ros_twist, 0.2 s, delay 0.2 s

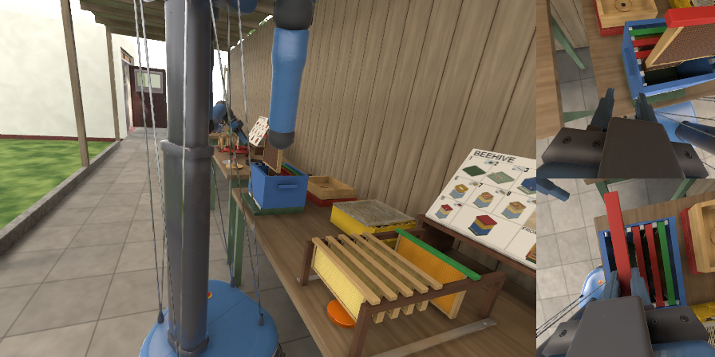R 431 86 1057, 21 36 -91, 86 -51 0, 19. L 454 305 1010, 39 -51 -77, -79 -61 0, 36. Base. Camera -564 -690 1227, 75 59 -29, 64 -76 9

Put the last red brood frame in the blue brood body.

right_twist: {linear: {x: 0.002, y: 0.000, z: -0.219}, angular: {x: 0.06, y: -0.05, z: 0.02}}
right_gripper: {position: 0.000}
left_twist: {linear: {x: 0.000, y: 0.000, z: 0.000}, angular: {x: 0.00, y: 0.00, z: 0.00}}
left_gripper: {position: 0.036}
cmd_vel: {linear: {x: 0.000, y: 0.000}, angular: {z: 0.00}}
